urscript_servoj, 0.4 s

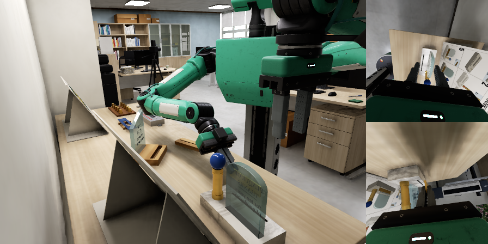R joints 66 14 -79 93 -126 42 15, 616 179 80, 34 75 -57, -91 41 0, 3. L joints 102 37 -89 61 94 -102 -90, 737 345 269, 1 0 -100, 91 -41 1, 40. Torso joints 591. Camera 1143 442 411, -73 -60 -31, -62 78 -4
servoj([1.1440, 0.2492, -1.3721, 1.6245, -2.1934, 0.7250, 0.2538]) # right
rq_move(248) # right
servoj([1.7827, 0.6513, -1.5480, 1.0716, 1.6461, -1.7730, -1.5686]) # left
rq_move(163) # left
set_torso([0.591])

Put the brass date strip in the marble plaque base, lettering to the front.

servoj([1.1389, 0.2453, -1.3728, 1.6151, -2.1963, 0.7175, 0.2480]) # right
rq_move(254) # right
